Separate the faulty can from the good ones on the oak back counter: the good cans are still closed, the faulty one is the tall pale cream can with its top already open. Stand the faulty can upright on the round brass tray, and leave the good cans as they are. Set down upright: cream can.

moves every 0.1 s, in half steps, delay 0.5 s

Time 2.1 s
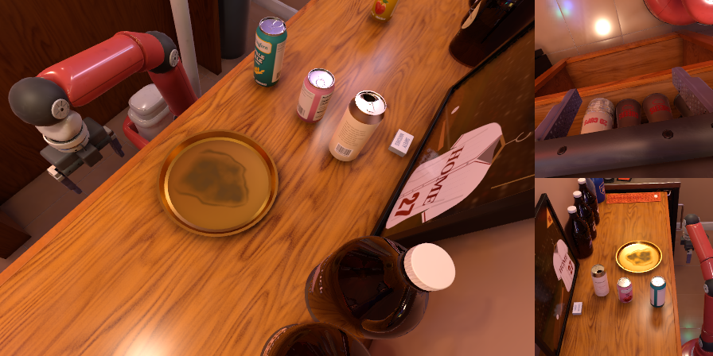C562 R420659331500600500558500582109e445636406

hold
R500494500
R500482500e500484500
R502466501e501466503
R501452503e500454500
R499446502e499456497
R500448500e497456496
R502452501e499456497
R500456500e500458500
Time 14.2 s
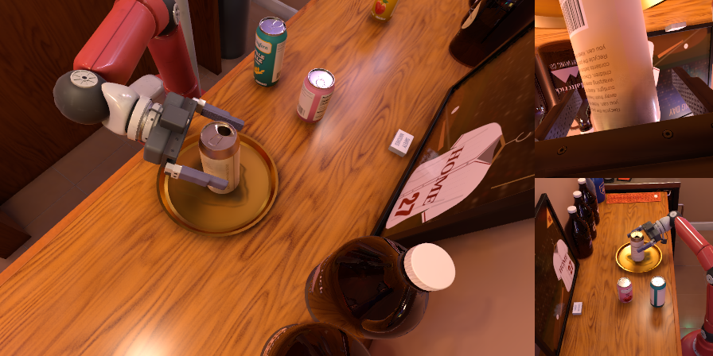C562 R498607316593531483518500598109e449611410

R416476516
R412470516
R419470516
R436474513
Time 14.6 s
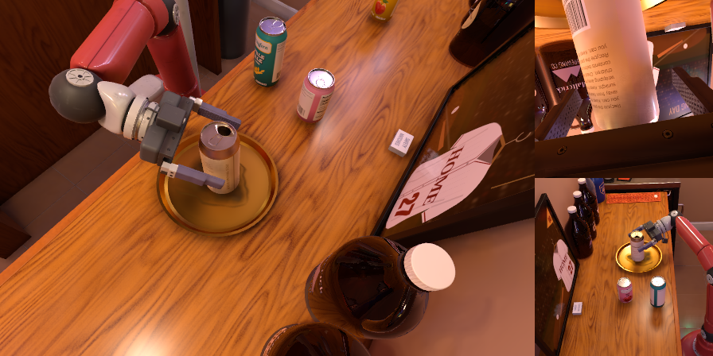C562 R496607316593531483518500598109e449611410

R456480510
R478488507
hold
hold
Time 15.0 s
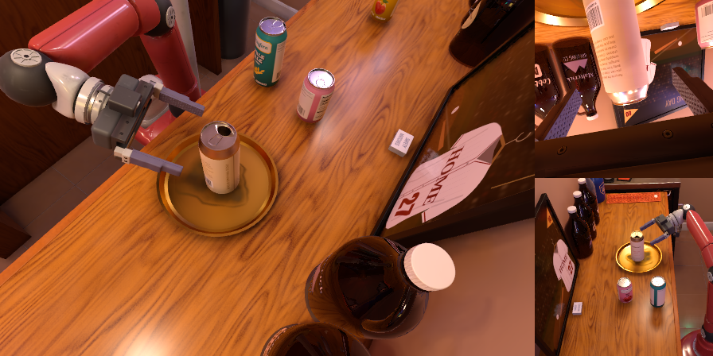C562 R479602319593531483518500598109e447611409

hold
hold
hold
R502500501
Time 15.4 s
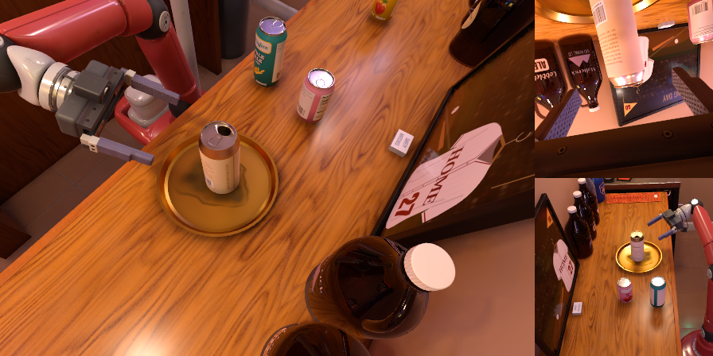C562 R471599321593531483518500598109e444611407

hold
hold
hold
hold
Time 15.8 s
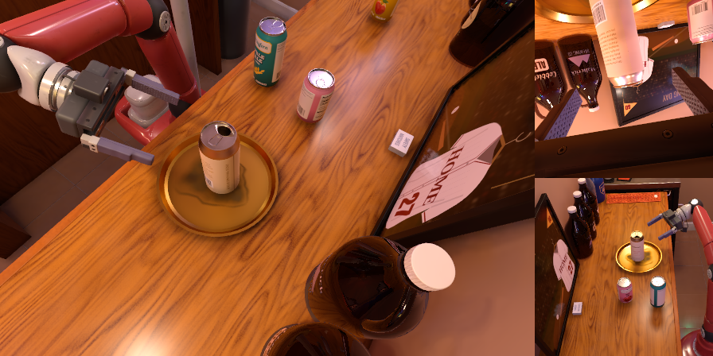C562 R471599321593531483518500598109e444611407

hold
hold
hold
hold
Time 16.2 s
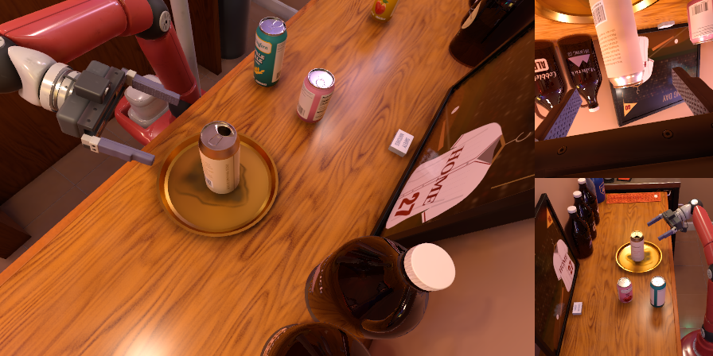C562 R471599321593531483518500598109e444611407

hold
hold
hold
hold
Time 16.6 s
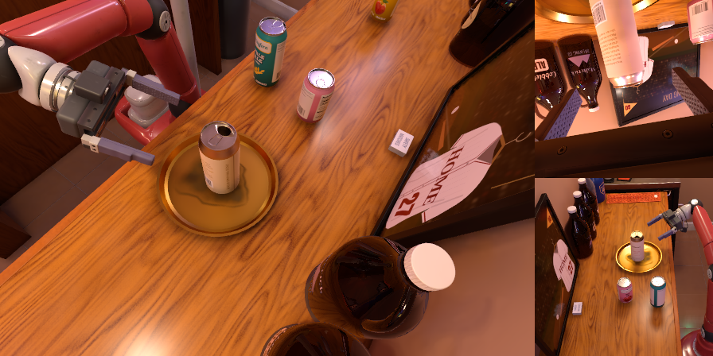C562 R471599321593531483518500598109e444611407

hold
hold
hold
hold
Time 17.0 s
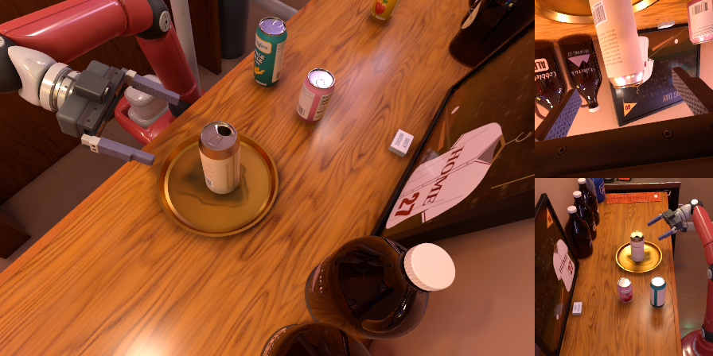C562 R471599321593531483518500598109e444611407

hold
hold
hold
hold
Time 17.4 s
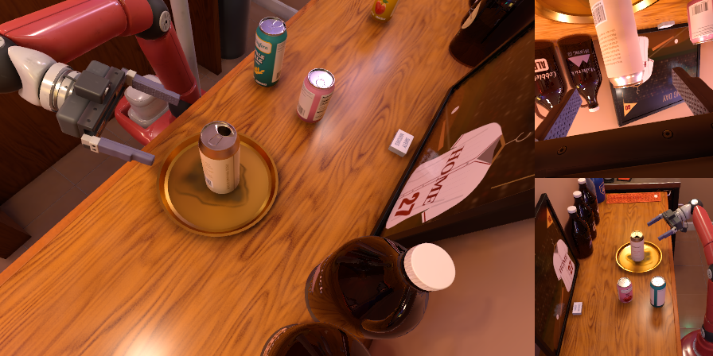C562 R471599321593531483518500598109e444611407

done
